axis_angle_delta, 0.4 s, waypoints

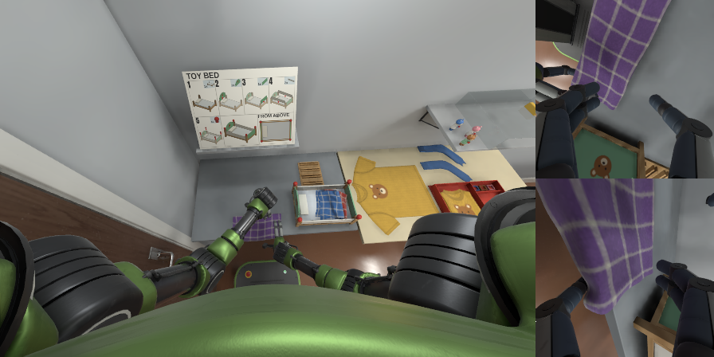R 340 -68 6, 82 3 -58, 58 -4 81, 87, tips 0 -53 146, 12 51 147, -12 51 146. L 431 0 103, -13 -5 -99, 93 34 -14, 69, tips 0 43 145, 12 -42 147, -12 -42 147. Base. Camera 97 -4 1063, 47 -3 -88, -6 -100 0

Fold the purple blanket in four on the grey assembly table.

right position: -1.2 0.1 0.1; gripper: 5.9; thumb: 0.0 1.3 0.0; index: 0.0 -1.6 0.0; middle: 0.0 -1.8 0.0
left position: 0.0 0.0 0.0; rotation: -0.26 -0.10 0.96 0.1; gripper: 6.9; thumb: 0.0 0.0 0.0; index: 0.0 0.0 0.0; middle: 0.0 0.0 0.0
